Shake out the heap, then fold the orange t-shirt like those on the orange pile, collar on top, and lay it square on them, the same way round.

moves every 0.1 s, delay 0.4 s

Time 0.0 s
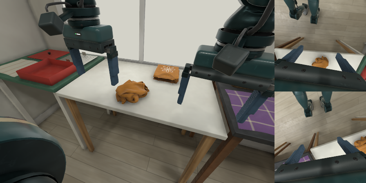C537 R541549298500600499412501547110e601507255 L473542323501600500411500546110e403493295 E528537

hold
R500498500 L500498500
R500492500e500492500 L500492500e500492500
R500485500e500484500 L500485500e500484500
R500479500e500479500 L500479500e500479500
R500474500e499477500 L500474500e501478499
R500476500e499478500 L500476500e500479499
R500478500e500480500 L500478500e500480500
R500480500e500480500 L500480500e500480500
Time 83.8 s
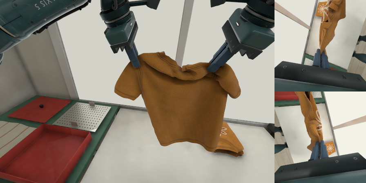C530 R553529331483589541525463590005e608494250 L501529343533589531485537408003e417512309 E512530

R497497503498501495500 L490498505500499506500
R497497503498501495500 L491497505501499506500
R497497503498501495500 L491497505501499505500
R498497504498501495500 L492497505500499505500
R498498503498500495500 L492498504500500505500
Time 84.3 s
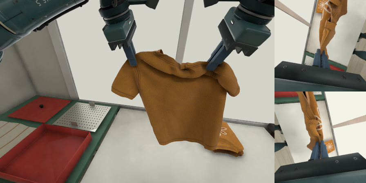C530 R552528333489591539523464590005e603491253 L497528345526592531484536408003e418510309 E512530

R498499502499500496500 L494498504500500504500
R499499501 L496499502
hold
hold
hold
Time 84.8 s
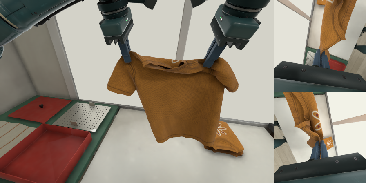C530 R551527334498593536522466591005e597489256 L493527347517593531481534408003e420509308 E512530

hold
hold
hold
E493503
E475511
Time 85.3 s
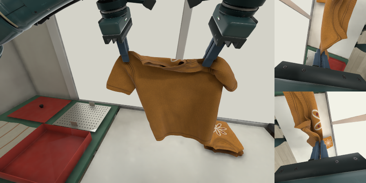C530 R551526335499593536522465591005e596489256 L492527347516594531481534408003e420509308 E512530

E456519
E451521
E464515
hold
hold
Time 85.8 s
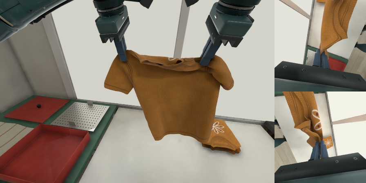C531 R545526337497593536516465592005e595488262 L485526347514594532486534407003e415508304 E509531

hold
hold
hold
hold
hold
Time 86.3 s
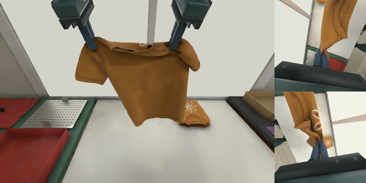C535 R527524343491593535502465594005e588487277 L467525344509594534500534406003e405507290 E500535

R500500500500500500540
R500500500500500500540
R500500500500500500538
hold
hold
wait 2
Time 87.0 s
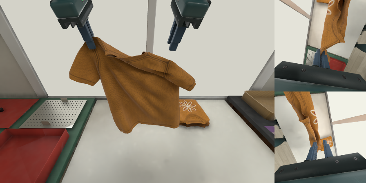C535 R527524343491593535502465594030e588487277 L467525344509594534500534406003e405507290 E500535

hold
hold
hold
hold
hold
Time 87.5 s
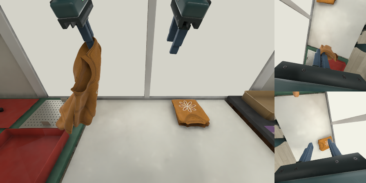C535 R527524343491593535502465594050e588487277 L467525344509594534500534406003e405506290 E500535

hold
hold
hold
hold
R501500500
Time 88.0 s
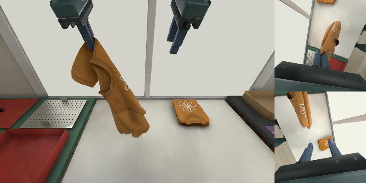C535 R527524343491593535502465594050e588487277 L467525344509594534500534406003e405506290 E500535

R504497498499500502500 L501499500500499499500
R507494497499499505500 L502499499500498499500
R510492496499499507500 L503499499500498499500
R511491495499498508500 L503498498500498498500
R511491494499498509500 L503498498500497498500
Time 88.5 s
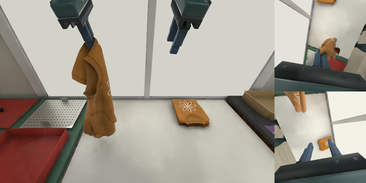C535 R528524343490594534503466594050e589487276 L467524344509594534501534406003e405506290 E500535

R510491494499498509500 L502498499500497498500
R508493496499498509500 L503498499500497498500
R505496498498499510500 L503498498500497497500
R502501499498499511500 L503498498501497497500
R499505500499498511500 L503498498500497498500
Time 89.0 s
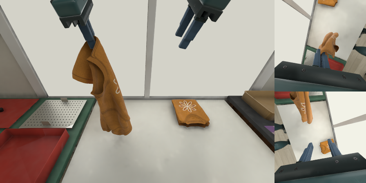C535 R533519340475591532505468595050e599491273 L469524343510593534507534406003e405506290 E500535

R498509500499498512500e514513498 L503498498500497498500
R496513500498498513500 L504498498500497497500
R495517499498497514500 L503498498500496497500
R494521500498497515500 L503498498500496497500
R493524500498498515500 L504498498500497497500
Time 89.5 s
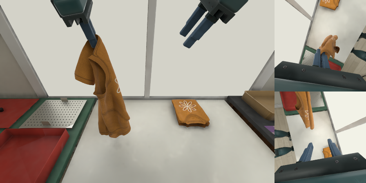C535 R534521340456585529508472596050e607498272 L470523342513593535514533407003e405506290 E500535

R493526500499498515500 L503498498500497497500
R492528500498498516500 L503498498500497497500
R491529500498497516500 L504497498500496497500
R491531500498497516500 L504498498500496497500
R491532500498498516500e509529501 L503498498500497498500
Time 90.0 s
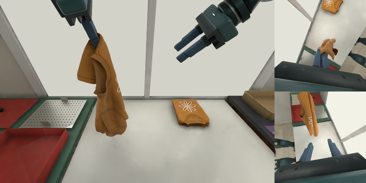C535 R530533340433570524511477597050e616511272 L472522341516592536522532408003e405506290 E500535

R491531500499498516500e507527501 L503498498499497498500
R491531500499498515500 L503498498499497497500
R492530501498498514500 L503499499500497497500
R492528501498498514500 L502499499500497498500
R493526501499498513500 L502498499500498498500
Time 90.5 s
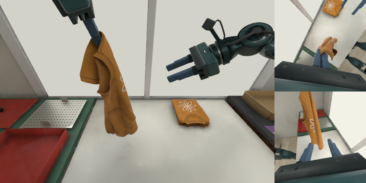C535 R525550340414547519512484598050e622527273 L474521340518591536529530409003e405505290 E500535

R494524500499498512500 L503498498500498498500
R494521500499498510500 L502499498500498498500
R495517500499499509500 L502499499500498499500
R497509500
R499503500500500502500
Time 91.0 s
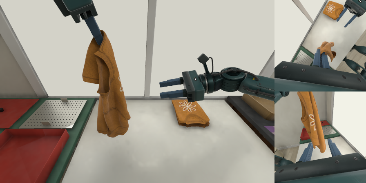C535 R521565340404524514512489599050e622544275 L475520339520591537535529411003e405505289 E500535

hold
hold
hold
hold
hold
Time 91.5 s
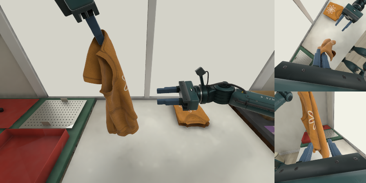C535 R520570340402516513512491599050e621551275 L476520339520591537536528411003e405505289 E500535

hold
hold
hold
hold
hold
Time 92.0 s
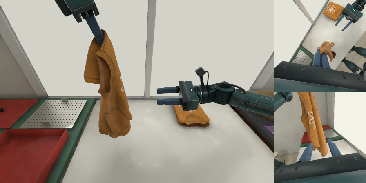C535 R520570340402516513512491599050e621550275 L476520339520591537536528411003e405505289 E500535

hold
hold
hold
hold
hold
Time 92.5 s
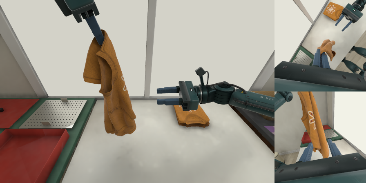C535 R520570340402516513512491599050e621550275 L476520339520591537536528411003e405505289 E500535

hold
hold
hold
hold
hold
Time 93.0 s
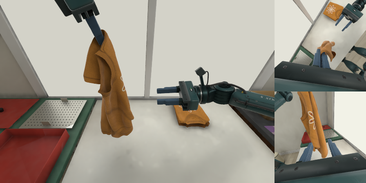C535 R520570340402516513512491599050e621550275 L476520339520591537536528411003e405505289 E500535

hold
hold
hold
hold
hold
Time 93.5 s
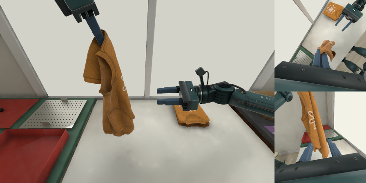C535 R520570340402516513512491599050e621550275 L476520339520591537536528411003e405505289 E500535

hold
hold
hold
hold
R500500499 L500500500499496498500
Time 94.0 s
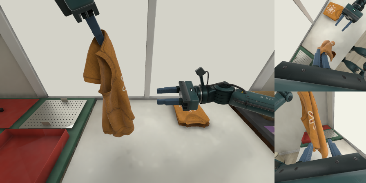C535 R520570340402516513512491599050e621550275 L476520339520591537536528411003e405505289 E500535

R499500498 L501500500498492496500
R499501498 L501500500498490496500
R499501498 L501500501498489496500
R500501498 L501500501498487496500
R500500498 L501499501498487495500
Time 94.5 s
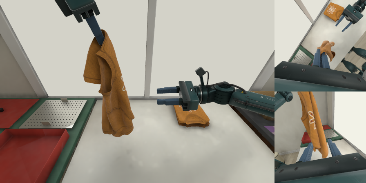C535 R520570340402516513512491599050e621550275 L476520339521591537542526413003e405505289 E500535

R499500498 L502499500498486495500
R499501498500501501500 L502500500498485495500
R499501498 L502500501498485494500
R499501497 L502500501498485494500
R499501497 L501500501498484494500
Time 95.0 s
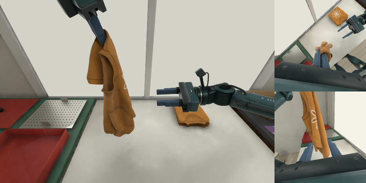C535 R519570338402516513512491599050e621551275 L477520339519590538563518425003e406504289 E500535

R500501497 L501500501497483493500e501495497
R500501497501501501500 L502499501497483493500
R499501497 L502499501498483493500
R499501498 L502500500498483493500
R499501498500500500497 L501500500498483493500
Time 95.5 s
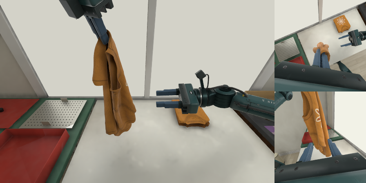C535 R519571337402515514513491599050e622551274 L478520340518590539584506447003e406502289 E500535

R499501497 L502500501497483493500
R499501497 L502500501497483493500
R499501497500501501500 L502500501498483493500
R499501497 L502500501498484494500
R499500497 L502499501498484494500
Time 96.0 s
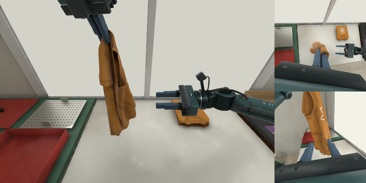C535 R518571336402514515514491599047e623552273 L479520340517590541597492477003e407501288 E500535

R499500498 L502499501498484493500
R499501498 L501500501499485493500
R499501498501501501500 L501500501499485494500
R500501498 L501500500498486494500
R500501498 L502500500498487494500
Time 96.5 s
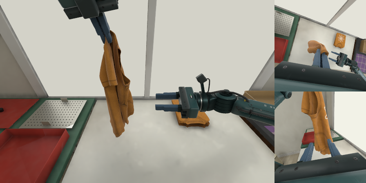C535 R518571334402513516515491598047e623553272 L480520341515589542598479508003e409499288 E500535

R499501498 L501500501499488495500
R499501498 L501500501499489495500
R500501498 L502500500499490496500
R500500498 L501500500499491496500
hold
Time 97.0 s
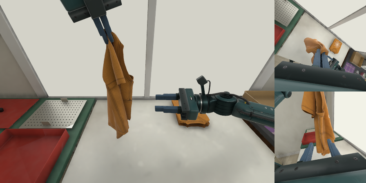C535 R517572333402512517516490598047e623553271 L480520341514589543589469533003e409498287 E500535

hold
L500500500500500500500
hold
hold
hold
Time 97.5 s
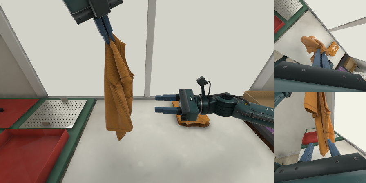C535 R517572332402512517516490598047e624553271 L481520341514589544583465544003e410498287 E500535

hold
hold
hold
hold
hold
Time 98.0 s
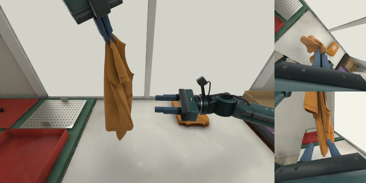C535 R517572332402512517516490598047e624553271 L481520341514589544583465544003e410498287 E500535

hold
hold
R494499504500500501500
R488498509500499501497
R484497512499498501500e488501518
R483497513499498502496e487500519
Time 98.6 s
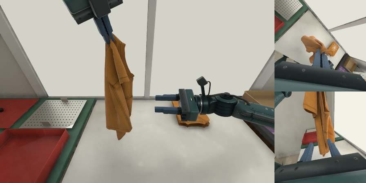C535 R517572332402512517516490598047e624553271 L481520341514589544583465544003e410498287 E500535

R482497512500498502500 Le501497498
R481496512500499502500
R482497511500499501500
R483499508500499501500 L500500500
R484499505499499501500
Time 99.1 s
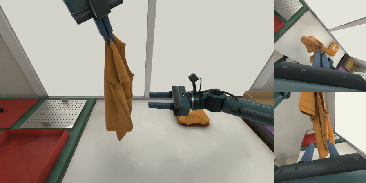C535 R510571338401510514513491599043e617554280 L481520341514589544583465544003e410497287 E500535

R485500503
R486500503500500501500
R486500502500500501500
R486500501
R487500501500500500497
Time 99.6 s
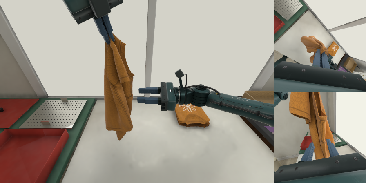C535 R500570342401508512511492599043e610556287 L481520341514589544583465544003e410497287 E500535

R489500501
R491500501499500501500
R495500501
R498500500
hold
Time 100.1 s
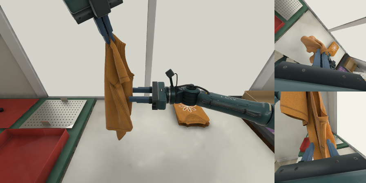C535 R493570343401507511511492599040e605557291 L481520341514589544583465544003e410497287 E500535

hold
R502499501500500500497
R504498502
R504498502500500500461
hold
R500500501
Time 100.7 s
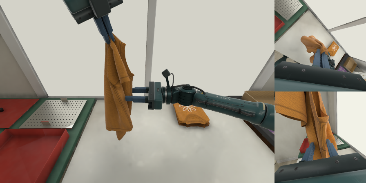C535 R491570343401506511511493599040e605558292 L481520341514589544583465544003e410497287 E500535

hold
hold
hold
hold
hold
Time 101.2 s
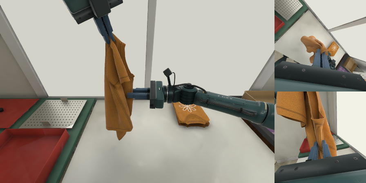C535 R492569344401506511511493599006e605558291 L481520341514589544583465544003e410497287 E500535

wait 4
R503496500501500497500 L499500500500503502500
R507493499501500494500 L498500500501507504500
R510490499501501492500 L498500500501509505500
R511489500502502491500 L498501500501510505500
R511487499502502490500 L497501501501511505500
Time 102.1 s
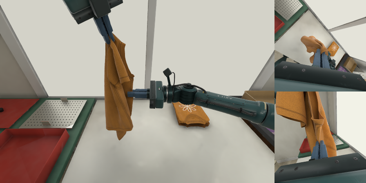C535 R492569344401506511511493599003e605556291 L481520341514589544583466543003e410497287 E500535

R512487499501501490500 L496501501501512506500
R512486499501501489500 L496501501501513507500
R513486500502501489500 L497501501501513507500
R513486499502501489500e501462491 L497501500501514507500
R513486499502502488500 L496501500501514507500
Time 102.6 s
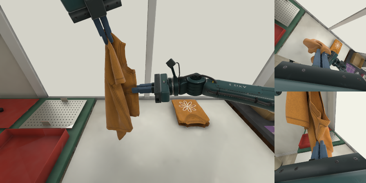C535 R498563344404522514512489599003e609540289 L479520342514589543593473526003e409498287 E500535

R512486499502502488500 L496501501501515507500
R511487500502502489500 L496501501501516507500
R511487500501502489500 L496501501502516507500
R511488500501502489500 L496501501502516508500
R510488500501501489500 L496502500501516508500
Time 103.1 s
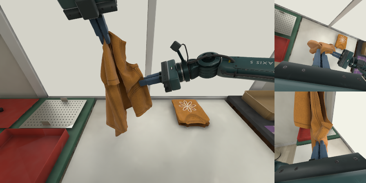C535 R505555344411541518512483598003e610519284 L478521342512590541599486500003e409500288 E500535

R509488500501501489500 L497502500501517508500
R508489500501502489500 L496501501501517508500
R508489499501502489500 L495501501501517508500
R508488500501502489500 L495501501501517508500
R508488501501502488500 L496502501501517508500
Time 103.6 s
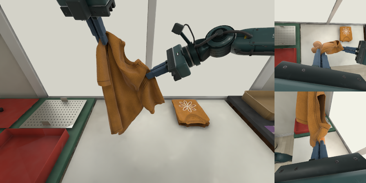C535 R511548344422558522511479597003e607505279 L475521342512591540595501470003e408501289 E500535

R508488500501502488500 L496502501501517507500e497500499
R509489499501502488500 L496501500501517507500
R508489499501502488500e491489496 L496501500501517507500
R508489500501502488500e493494499 L496502501501517507500
R507489501501502489500e492494500 L496502502501516507500
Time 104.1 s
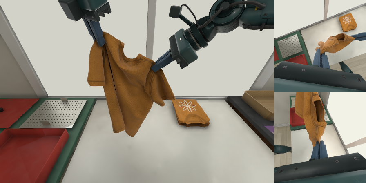C535 R516541344437573526510475596003e601494274 L473522343511592538579515441003e407503289 E500535

R507489500501502489500e490491498 L496501501501516507500
R507489500502502489500 L496501500501516507500
R507489500502502489500e489491498 L496501500501515506500
R507490500501502489500e490495501 L497501500501515506500
R506491500501502490500 L497501501501514506500
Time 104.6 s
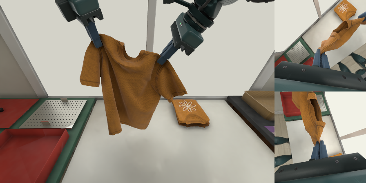C535 R520535343456585529508472596003e596489273 L471523343510593536554526420003e406504289 E500535

R506491501501501490500 L497501501500513505500
R506491500501501490500 L497501500500513505500
R505492500501502492500 L497501500501512505500
R505492500501502492500e493496500 L497501501501511505500
R505493500501501493500e495498503 L498501501500510504500
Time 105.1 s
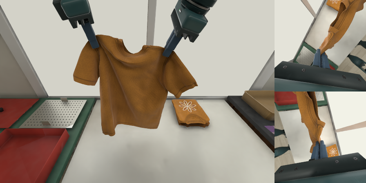C535 R524529343474591532505468595003e590484272 L469524344509593536526532409003e405505290 E500535

R504494500501501494500e495499502 L498500501500508503500
R503496500501501496500 L499500500500505502500
R501499500
hold
hold
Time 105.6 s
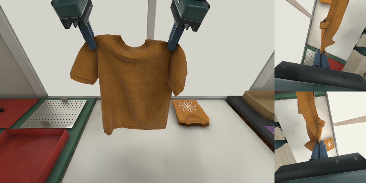C535 R527525343489593534503466594003e586482272 L467525344509594534504534406003e405506290 E500535

hold
hold
hold
hold
hold
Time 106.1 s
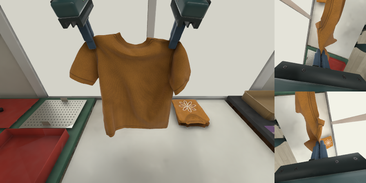C535 R527524343492593535503465594003e585482272 L467524344509594534501534406003e405506290 E500535

hold
hold
hold
hold
hold
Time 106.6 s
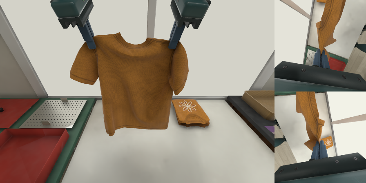C535 R527524343492593535503465594003e585482272 L467524344509594534501534406003e405506290 E500535

hold
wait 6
R502495500 L497495500
R505487499 L495487499
R504469493 L497469492
R501463490 L500464489e508475487
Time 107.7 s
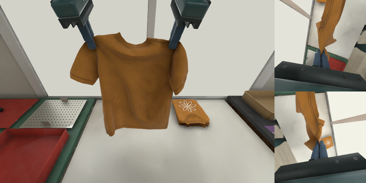C535 R527524343492593535503465594003e585482272 L467524344509594534501534406003e405506290 E500535

R500516504 L500516504e495497495
R500565519 L499564520e485524507
R499518508 L499518509e496507502
R500448486 L500448486e511477491
R500481489 L501481488e502493497
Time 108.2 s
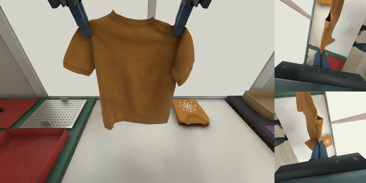C535 R528514341491593535503465594003e585481272 L466514342509593535501535406003e406501288 E500535

R500552511 L501552511
R500520512e501504503 L499520512
R500450489e492487485 L499450489
R500474482e498493492 L501474482
R500543501e508509509 L501543502
